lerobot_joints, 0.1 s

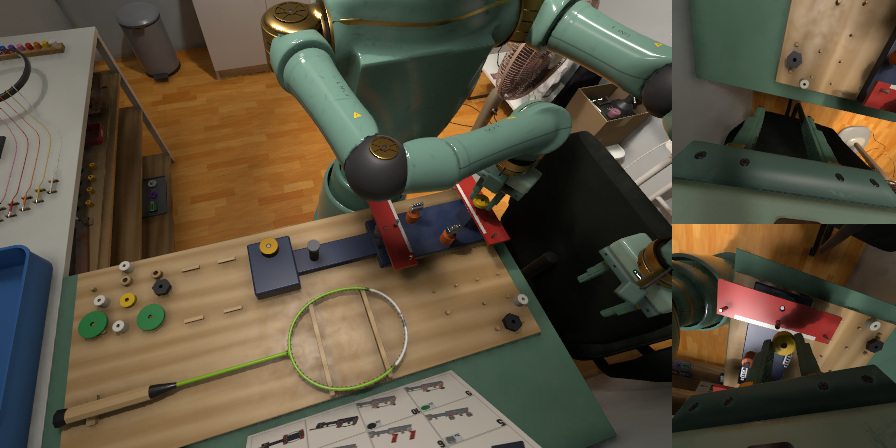R joints 100 -4 -93 96 -125 106 -53, 374 98 152, 1 0 -100, 87 50 0, 30. L joints 105 22 -94 62 130 -109 -15, 626 167 192, 0 0 -100, -100 1 0, 53. Torso joints 262. Base. Camera 658 -339 733, -46 16 -87, 28 96 3
{"right_j1.pos": 99.8, "right_j2.pos": -4.1, "right_j3.pos": -92.8, "right_j4.pos": 96.5, "right_j5.pos": -125.5, "right_j6.pos": 106.3, "right_j7.pos": -52.7, "right_grip.pos": 27, "left_j1.pos": 105.2, "left_j2.pos": 21.9, "left_j3.pos": -94.3, "left_j4.pos": 62.4, "left_j5.pos": 129.5, "left_j6.pos": -108.7, "left_j7.pos": -15.1, "left_grip.pos": 48, "t1.pos": 262.5, "forward.pos": 0.0, "left.pos": 0.0, "turn_left.pos": 0.0}

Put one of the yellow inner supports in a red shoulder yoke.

{"right_j1.pos": 98.9, "right_j2.pos": -5.8, "right_j3.pos": -93.1, "right_j4.pos": 96.8, "right_j5.pos": -126.0, "right_j6.pos": 105.9, "right_j7.pos": -50.6, "right_grip.pos": 0, "left_j1.pos": 105.2, "left_j2.pos": 21.9, "left_j3.pos": -94.3, "left_j4.pos": 62.5, "left_j5.pos": 129.5, "left_j6.pos": -108.7, "left_j7.pos": -15.1, "left_grip.pos": 48, "t1.pos": 262.4, "forward.pos": 0.0, "left.pos": 0.1, "turn_left.pos": 0.0}
